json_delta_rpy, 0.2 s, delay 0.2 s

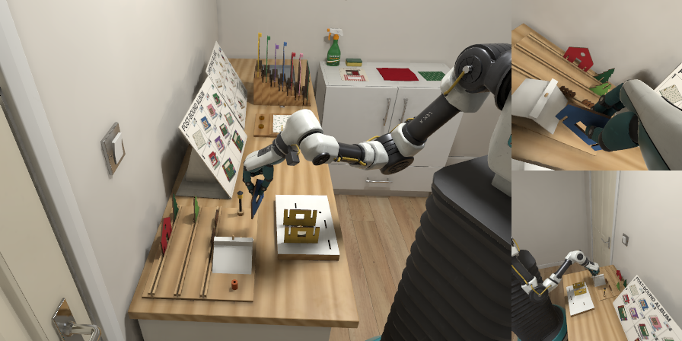R 450 -394 178, 2 -2 -100, 86 -51 3, 0, tips 17 39 124, 24 54 125, 6 51 125, -11 43 56, -22 42 51. Base. Camera 763 354 810, -31 -76 -57, -92 38 0

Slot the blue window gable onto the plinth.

{"arm": {"position": {"x": -29.3, "y": 15.0, "z": -5.8}, "rotation": {"roll": 0.0, "pitch": -0.1, "yaw": 1.8}}}
